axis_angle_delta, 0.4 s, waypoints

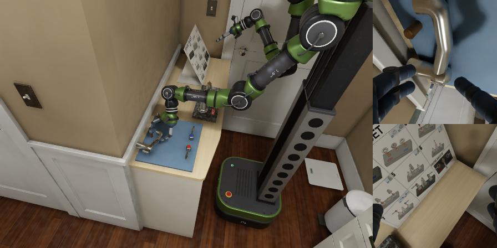R 390 -466 317, 46 -45 -77, -71 -71 0, 126, tips 0 -75 146, 12 74 147, -12 74 147. L 630 277 84, 45 40 -79, -88 33 -33, 48, tips 0 33 145, 12 -32 147, -12 -32 147. Base. Camera 333 1028 988, 13 -69 -71, -97 -24 5

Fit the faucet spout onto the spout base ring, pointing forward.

right position: 0.0 -0.1 0.0; index: 0.0 0.0 0.0; middle: 0.0 0.0 0.0
left position: 1.0 1.1 -4.2; gripper: 2.9; thumb: 0.0 -1.3 -0.2; index: 0.0 1.2 -0.2; middle: 0.0 1.1 -0.2
base: 0.0 0.0 0.0
